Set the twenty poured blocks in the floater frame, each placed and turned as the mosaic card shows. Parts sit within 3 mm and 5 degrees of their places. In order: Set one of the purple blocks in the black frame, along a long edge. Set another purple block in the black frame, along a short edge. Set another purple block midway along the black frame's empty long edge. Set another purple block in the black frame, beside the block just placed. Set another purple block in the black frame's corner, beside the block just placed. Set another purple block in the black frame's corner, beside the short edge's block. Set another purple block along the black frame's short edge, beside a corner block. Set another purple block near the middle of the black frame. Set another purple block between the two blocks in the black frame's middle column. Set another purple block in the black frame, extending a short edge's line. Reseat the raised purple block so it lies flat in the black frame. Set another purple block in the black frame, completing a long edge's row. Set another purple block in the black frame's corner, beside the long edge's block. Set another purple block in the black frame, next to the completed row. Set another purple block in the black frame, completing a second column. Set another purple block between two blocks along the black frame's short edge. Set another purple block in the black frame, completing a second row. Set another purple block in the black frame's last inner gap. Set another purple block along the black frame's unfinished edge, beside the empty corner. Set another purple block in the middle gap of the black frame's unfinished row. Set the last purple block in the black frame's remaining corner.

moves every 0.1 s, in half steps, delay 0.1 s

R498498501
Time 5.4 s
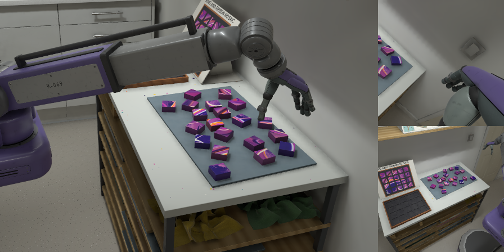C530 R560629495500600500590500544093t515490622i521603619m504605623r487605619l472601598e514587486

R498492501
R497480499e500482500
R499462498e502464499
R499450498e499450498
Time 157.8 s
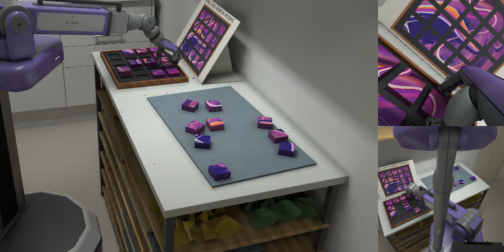C530 R485697723500600500594500535045t516516622i524575623m507575623r492529564l483531556e440642695

R499482498
R499484498
hold
hold
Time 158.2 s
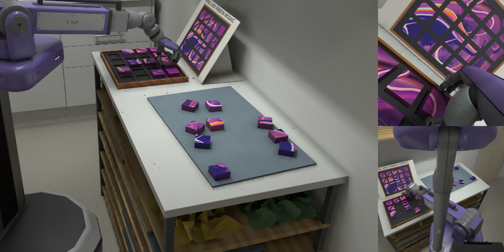C530 R485695723500600500594500535045t516516622i524575623m507575623r492529564l483531556e440641695

hold
R499502498500498500500
R499506498
R499510498500498500500
R499510498
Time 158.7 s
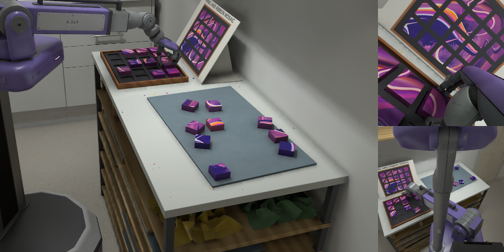C530 R485696723500600500593500536045t516516622i524575623m507575623r492529564l483531556e440642695

R499506498
hold
hold
R499502498t501519496i499490499m499491498r500500499
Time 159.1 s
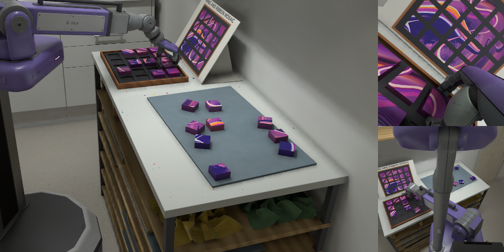C530 R485698723500600500593500536045t516516622i524575623m507575623r492529564l483531556e441643695

R499504498t500506499i500497500m500497499
Rt500499500i500501500m500501500r499500500
Rr499500500
R499500498t500499500i500501500m500501500r500501500
Rr501500500
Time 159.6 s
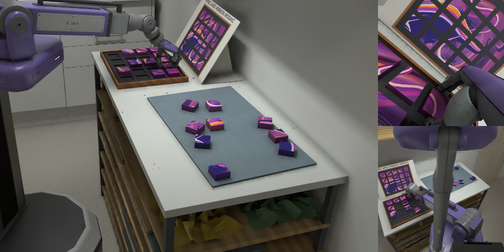C530 R485698723500600500593500536049t516514622i524577623m507577623r492529565l483531556e441643695

R499494498t500497500i500503500m500503500r500500499
R499486498t500494500i500508500m500507500r500500503l500499504
R499472498t499494500m500507500r499501505l499500505
R502458495500498500500t499498500r500501506l500500506
R509446483500494500500t499501500r500500503l500501509
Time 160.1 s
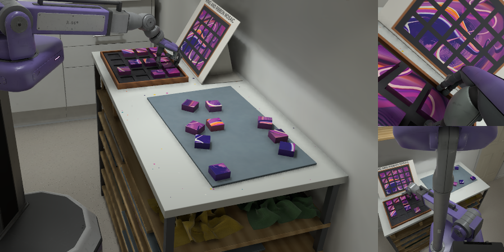C530 R485695723500600500593500536062t516508622i524585623m507584623r492530569l482531560e441639694

R517442470500488500500r500501503
R526462456500484500500r500501503l500501505
R528490452500482500500r500501503
R521510463500486500500r499501503l500501502
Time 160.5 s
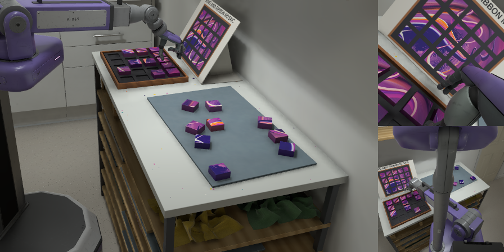C530 R489686717500600500590500544061t515509622i524585623m507585623r492531574l482531567e445633686

R512514477502492499500r499501503l500501502
Rl500501502
R500502496500500500500
Rl501500501
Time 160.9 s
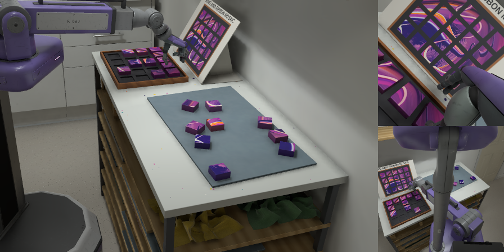C530 R492688713500600500587500549061t515509622i524585623m507585623r491532577l481532569e447635683

hold
Rl501500501
B501498499
B505490498
B511478496
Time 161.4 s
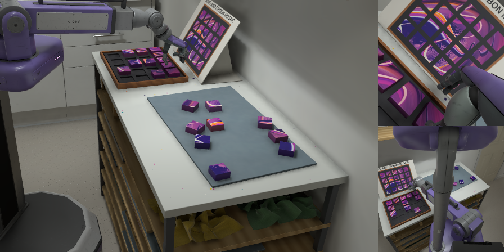C530 R492689712500600500587500549061t515509622i524585623m507585623r491532578l482532570e448635681

B516467494
R502498495 B520458493
B523451491
B526446490
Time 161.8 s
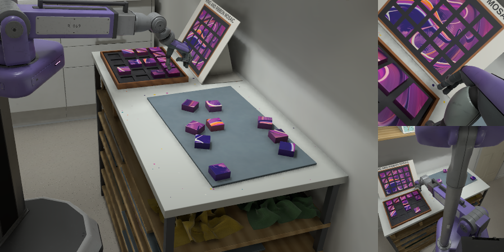C530 R497688693500600500588500547061t515509622i524585623m507585623r491532578l482532570e453635661

B528442489
B528442490
B527443490
B524449490
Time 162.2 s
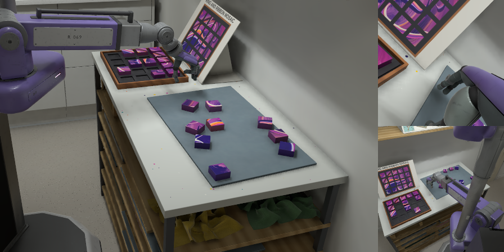C530 R506688661500600500590500544061t515509622i524585623m507585623r491532578l482532570e461635631

B521456492
B518463494
B513474495
B507485497
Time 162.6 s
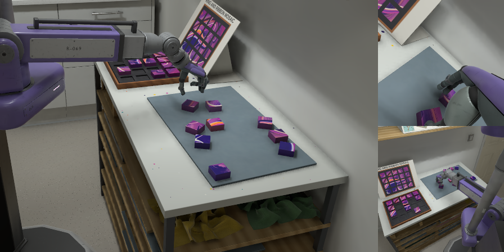C530 R511688638500600500591500542061t515509622i524585623m507585623r491532578l482532570e465635611

hold
hold
hold
hold
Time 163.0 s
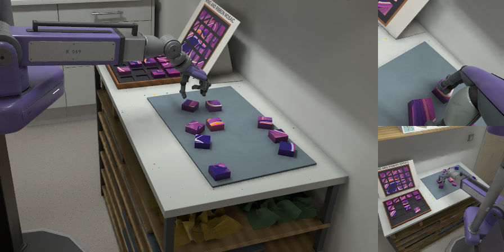C530 R512689636500600500591500542061t515509622i524585623m507585623r491532578l482532570e466635610

hold
R514496488
R534494474
R563492456500502500500
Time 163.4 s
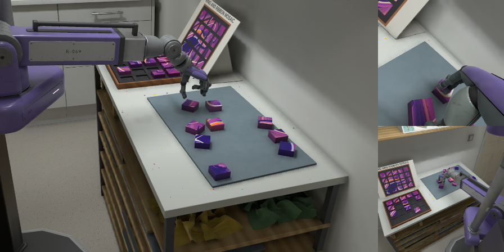C530 R514688634500600500591500542061t515509622i524585623m507585623r491532578l482532570e468635608

R584494442500504500500
R601496430
R607498425500504500500
R612498422
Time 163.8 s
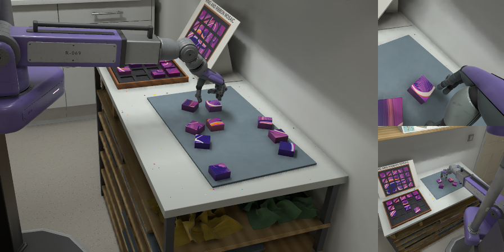C530 R532687623499600500591501540061t515509622i524585623m507585623r491532578l482532570e487635599

R611498424501504497500
R610498425501504497500
R607498425499504498500
R609500424499504498500
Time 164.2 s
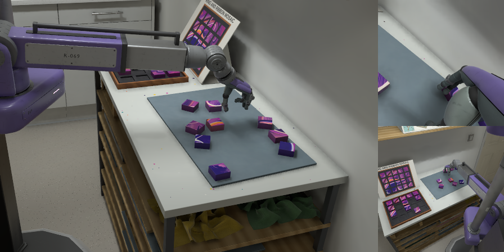C530 R555688608499600501592500538061t515509622i524585623m507585623r491532578l482532570e509635587

R604502428499504498500
R593506437499504498500
R581510444499504498500
R564514455
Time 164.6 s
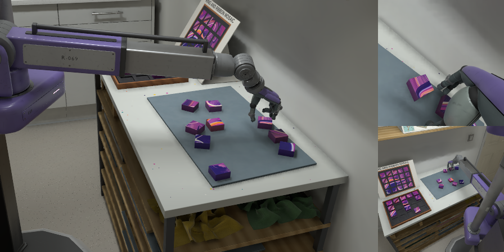C530 R575689594499600500593501536061t515509622i524585623m507585623r491532578l482532570e528637577

R549516464
R527516478
R512514489
R503508496
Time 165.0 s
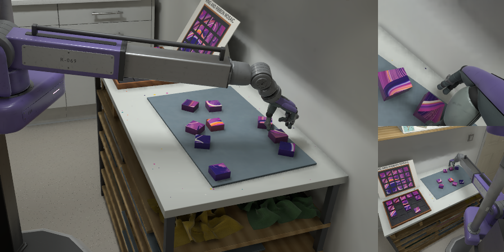C530 R585693588499600500594501535061t515509622i524585623m507585623r491532578l482532570e535640573

hold
hold
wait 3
R496496497
hold
